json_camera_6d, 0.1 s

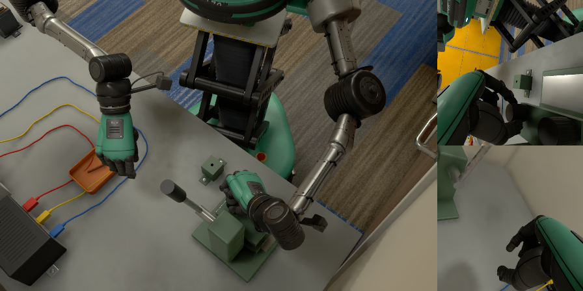R -185 44 906, 4 55 84, 0 84 -55, 14, tips 15 27 124, 15 67 125, 6 44 74, -9 40 66, -21 39 59. L 30 119 909, -46 38 80, 5 91 -41, 11, tips 16 -28 124, 21 -64 125, 6 -45 63, -10 -43 56, -22 -42 51. Base. Camera 958, -4 -49 -87
{"right": {"position": [-0.185, 0.044, 0.906], "rotation": [0.999, -0.019, -0.036, -0.004, 0.837, -0.547], "gripper": 0.014, "thumb": [0.015, 0.027, 0.124], "index": [0.015, 0.067, 0.125], "middle": [0.006, 0.044, 0.074], "ring": [-0.009, 0.040, 0.066], "little": [-0.021, 0.039, 0.059]}, "left": {"position": [0.030, 0.119, 0.909], "rotation": [0.888, 0.148, 0.435, 0.047, 0.912, -0.408], "gripper": 0.011, "thumb": [0.016, -0.028, 0.124], "index": [0.021, -0.064, 0.125], "middle": [0.006, -0.045, 0.063], "ring": [-0.010, -0.043, 0.056], "little": [-0.022, -0.042, 0.051]}, "base": [0.000, 0.000, 0.000]}

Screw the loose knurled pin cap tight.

{"right": {"position": [-0.184, 0.043, 0.906], "rotation": [0.999, -0.019, -0.036, -0.004, 0.837, -0.547], "gripper": 0.014, "thumb": [0.015, 0.027, 0.124], "index": [0.015, 0.067, 0.125], "middle": [0.006, 0.044, 0.074], "ring": [-0.009, 0.040, 0.065], "little": [-0.021, 0.039, 0.059]}, "left": {"position": [0.032, 0.119, 0.909], "rotation": [0.889, 0.146, 0.435, 0.052, 0.910, -0.411], "gripper": 0.000, "thumb": [0.019, -0.055, 0.114], "index": [0.020, -0.039, 0.115], "middle": [0.006, -0.044, 0.063], "ring": [-0.010, -0.043, 0.056], "little": [-0.021, -0.042, 0.052]}, "base": [0.000, 0.000, 0.000]}
